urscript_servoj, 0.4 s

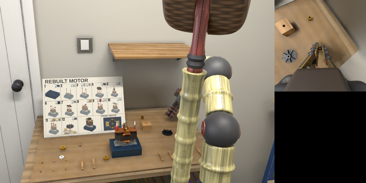R joints 29 14 31 74 31 48 -94, 694 -252 67, 42 20 -89, 68 -71 16, 12. Torso joints 23. Base. Camera -439 520 766, 83 -40 -39, -42 -91 5
servoj([0.5140, 0.2477, 0.5333, 1.2971, 0.5376, 0.8446, -1.6344])
rq_move(232)
set_torso([0.023])
set_base([0.000, 0.000, 0.0000])

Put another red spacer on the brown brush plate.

servoj([0.3743, -0.0429, 0.5730, 1.6147, 0.4712, 0.6319, -1.1425])
rq_move(240)
set_base([0.000, 0.000, -0.0002])
